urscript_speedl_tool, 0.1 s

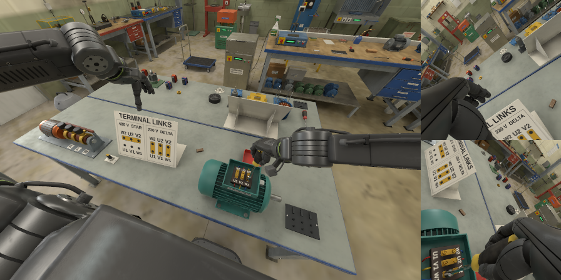R 164 406 254, 5 100 0, -38 2 93, 22, tips 11 28 105, 18 61 105, 3 65 104, -10 59 102, -23 60 92. L -220 275 414, 0 100 0, -12 0 -99, 81, tips 13 10 103, 18 -89 104, 3 -90 105, -11 -90 102, -24 -88 86. Base. Camera 803, 0 76 64, 100 0 0

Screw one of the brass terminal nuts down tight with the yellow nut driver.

speedl(in_tool([0.014, 0.008, -0.003, 0.11, 0.03, 1.98]), a=5) # right
rq_move(233) # right
set_thumb([0.000, 0.000, 0.000]) # right
set_index([0.000, 0.000, 0.000]) # right
set_middle([0.000, 0.000, 0.000]) # right
set_ring([0.000, 0.000, 0.000]) # right
set_little([0.000, 0.000, 0.000]) # right
speedl(in_tool([0.000, 0.000, 0.000, 0.00, 0.00, 0.00]), a=5) # left
rq_move(0) # left
set_thumb([0.000, 0.000, 0.000]) # left
set_index([0.000, 0.000, 0.000]) # left
set_middle([0.000, 0.000, 0.000]) # left
set_ring([0.000, 0.000, 0.000]) # left
set_little([0.000, 0.000, 0.000]) # left
set_base([0.000, 0.000, 0.00])
